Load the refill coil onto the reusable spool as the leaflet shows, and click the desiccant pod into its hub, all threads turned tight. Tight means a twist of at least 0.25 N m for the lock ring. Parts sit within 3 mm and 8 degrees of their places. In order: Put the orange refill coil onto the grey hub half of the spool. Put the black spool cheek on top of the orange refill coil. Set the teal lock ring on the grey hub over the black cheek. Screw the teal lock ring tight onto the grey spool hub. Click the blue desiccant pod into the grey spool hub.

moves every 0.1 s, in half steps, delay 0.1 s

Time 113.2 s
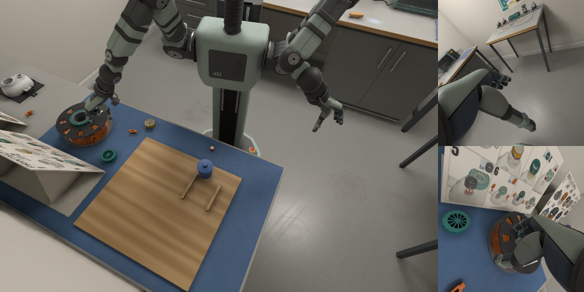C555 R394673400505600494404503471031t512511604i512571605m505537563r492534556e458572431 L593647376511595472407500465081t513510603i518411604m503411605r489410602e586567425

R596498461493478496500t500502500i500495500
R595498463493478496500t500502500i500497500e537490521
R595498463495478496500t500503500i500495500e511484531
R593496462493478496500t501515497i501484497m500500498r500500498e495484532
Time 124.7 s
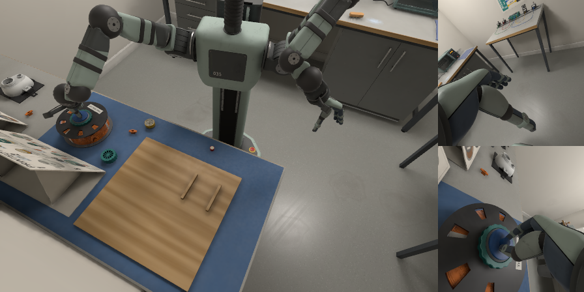C555 R364678412499600500445499583004t513529604i513553605m505538552r492536547e418593428 L593647376511595472407500465081t513510603i518411604m503411605r489410602e586567425

R501520503
R499524502
R499528502
R499532502
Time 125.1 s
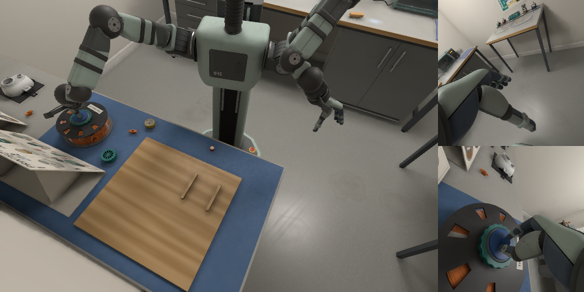C555 R364679412498600500445499584004t513529604i513553605m505538552r492536547e418593428 L594647376510595472407500465081t513510603i518411604m503411605r489410602e586567425

R499538502
R496504501501500498500
R497504501501500496500
R497506501
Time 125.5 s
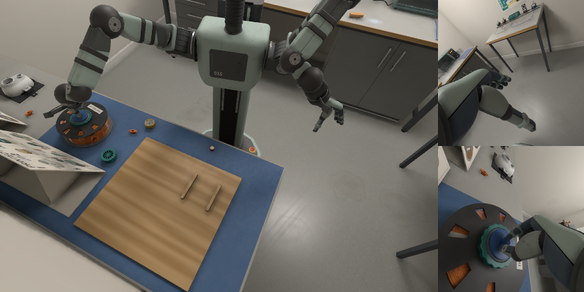C555 R364679412498600499445500584004t512529604i513554605m505538552r492536547e418594428 L593647376510595472406500465081t513510603i518411604m503411605r489410602e585567425

hold
Rt504521491i504480492
hold
R501502503501498498500
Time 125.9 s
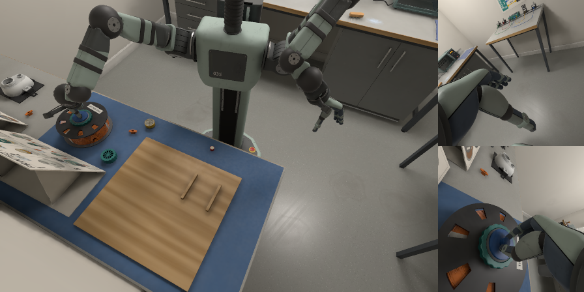C555 R364679412499600500445499584004t513529604i515554605m505538552r492536547e418593428 L593647376511595472407500465081t513510603i518411604m503411605r489410602e586567425

R499496502
R499492502499500497500
R499492502
R501492503500500500500
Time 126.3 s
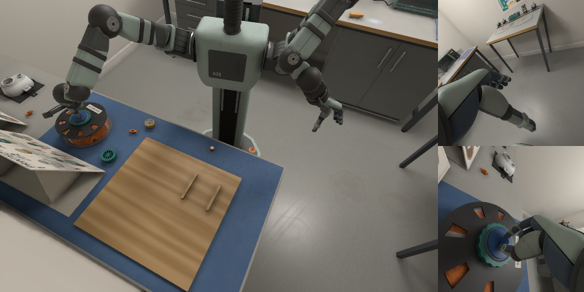C555 R364678412500600500445500584004t515529604i518554605m505538552r492536547e418593428 L593647376511595472406500465081t513510603i518411604m503411605r489410602e586567425

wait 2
R502496501t500513495i498486495
R502500501t500502499i499498499
Rt500499500i501500500
Ri502501500
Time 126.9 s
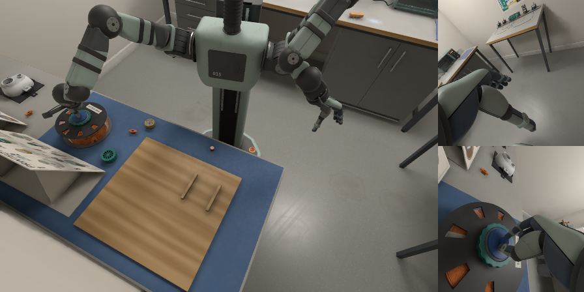C555 R364678412500600500445500584005t515529604i516554605m505538552r492536547e418593428 L593647376511595472407500465081t513510603i518411604m503411605r489410602e586567425

Rt500499500
Ri501501500
Rt500496500i501503500
R501498503t499489500i499510500m500499504r500499503
R501488503i497510500m500498506r500498505
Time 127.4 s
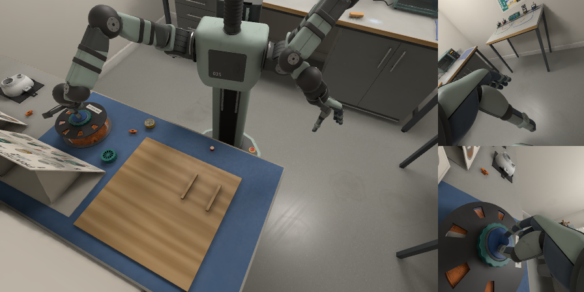C555 R364678412500600500445500584010t515525604i518557605m505538552r492536547e418593428 L593647376511595472406500465081t513510603i518411604m503411605r489410602e586567425

R503476503t499492500i496507500m500500506r500498506
R510458508499500502500t499496500i497501500m500500505r500499505
R521444513496500505500i497499500m500500504r500500504
R545440528492500512500i498498500m500499503
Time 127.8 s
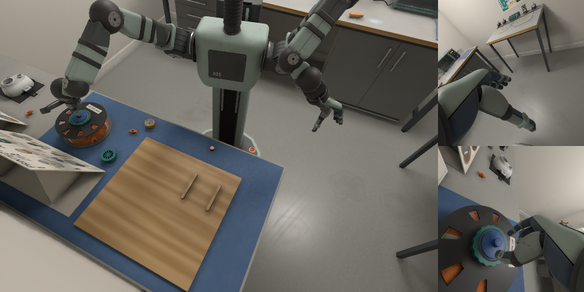C555 R365672413499600499445500583023t513516604i514565605m505537559r492534553e420590430 L593647376511595472407500465081t513510603i518411604m503411605r489410602e586567425

R572442543489500520500m500499502
R582444551489500521500e550424576
R580448550487500521500m500500501e558434570
R564460541490500516500
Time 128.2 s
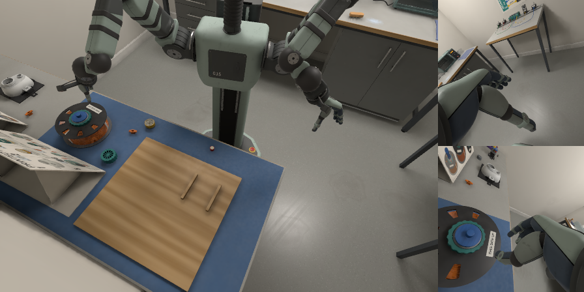C555 R379659421485598491445499583022t513515604i513564605m505536562r492534555e427574445 L593647376511595472407500464081t513510603i518411604m503411605r489410602e586567425

R545472528494500511500
R533478520495500509500e570472513
R531480521495500509500e638468486
R531480521496500507500e651480473
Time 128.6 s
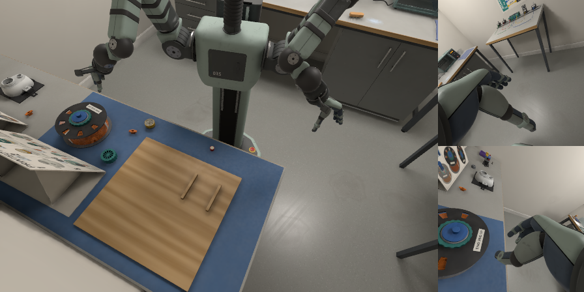C555 R389653427475596485445499583022t513515604i513564605m505536562r492534555e440566454 L593647376511595472406500465081t513510603i518411604m503411605r489410602e586567425

R521486511e586496483
R507494504e525500494
hold
hold
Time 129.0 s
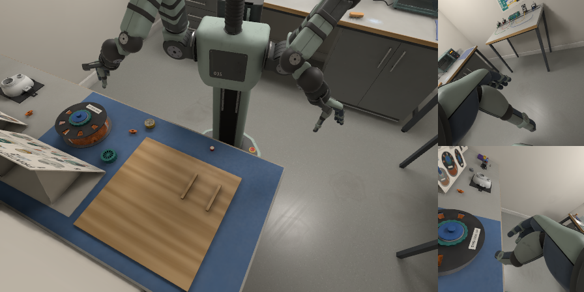C555 R392651429473595484445498583022t513515604i513564605m505536562r492534555e460563450 L594647376510595472407500465081t513510603i518411604m503411605r489410602e586567425

hold
hold
R501498503
hold
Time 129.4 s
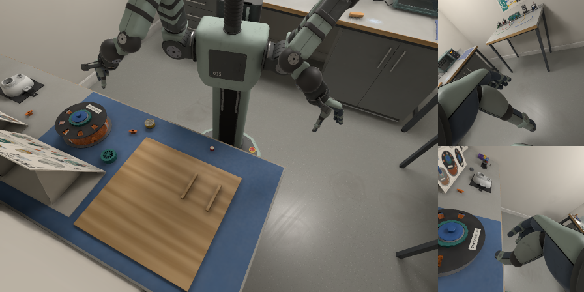C555 R392651429473595484445498583022t513515604i513564605m505536562r492534555e460563450 L593647376511595472406500465081t513510603i518411604m503411605r489410602e586567425

R499500504
hold
hold
hold
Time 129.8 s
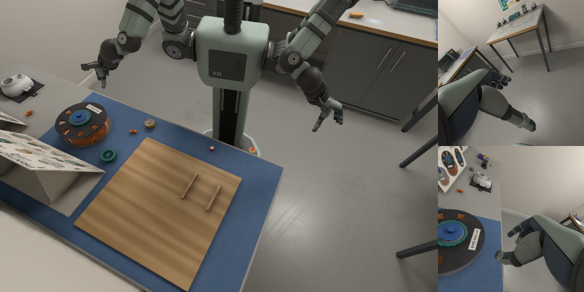C555 R392651429473595484445499583022t513515604i513564605m505536562r492534555e460563451 L593647376511595472406500465081t513510603i518411604m503411605r489410602e586567425

hold
hold
hold
hold
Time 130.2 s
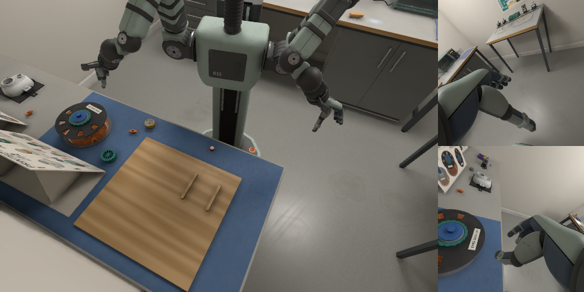C555 R392651429473595484445498583022t513515604i513564605m505536562r492534555e460563451 L593647376511595472407500465081t513510603i518411604m503411605r489410602e586567425

hold
hold
hold
hold
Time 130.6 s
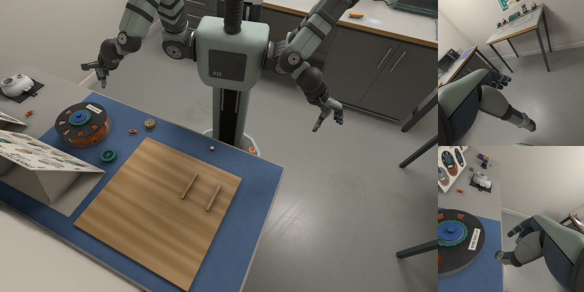C555 R392651429473595484445499583022t513515604i513564605m505536562r492534555e460563451 L593647376511595472406500465081t513510603i518411604m503411605r489410602e586567425

done
